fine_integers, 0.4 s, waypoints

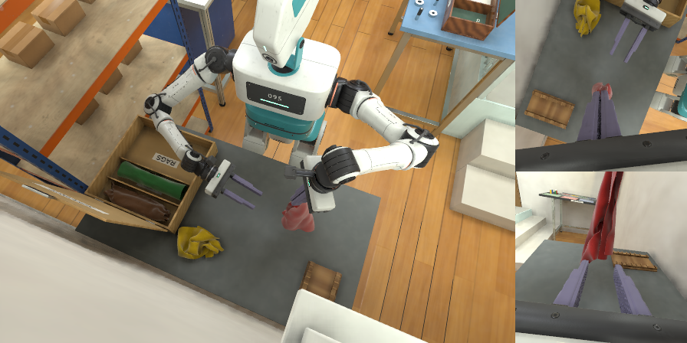R 442 36 971, 13 96 -26, 99 -13 2, 45. L 469 174 1182, 5 -25 -97, -88 -46 8, 2. Base. Camera 752 183 1983, -37 -16 -91, -35 94 -2
44209,3590,97119,-14983,-13439,-11724,4492,46901,17413,118179,25247,-15109,2468,189,0,0,0

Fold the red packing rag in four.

44206,3605,97109,-14992,-13446,-11722,4492,46891,17423,118186,25241,-15121,2474,53,-1,-7,-3
